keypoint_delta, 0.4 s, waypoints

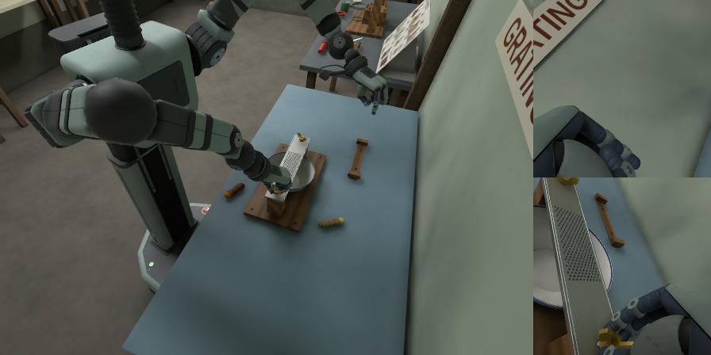R 35 637 516, -1 100 3, 97 0 24, 9, tips 12 28 104, 19 49 106, 4 50 105, -8 36 47. L 304 481 675, 27 91 -32, -58 42 70, 0, tips 18 -37 67, 14 -40 104, 6 -36 62, -8 -34 55. Base. Camera 751, 1 75 66, 100 -1 0

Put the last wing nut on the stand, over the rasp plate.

R501500500495501499503501501t500499500i500501500m500501500r500500500 L500500500501501500501501500t500500500i500499501m500500501r500500500
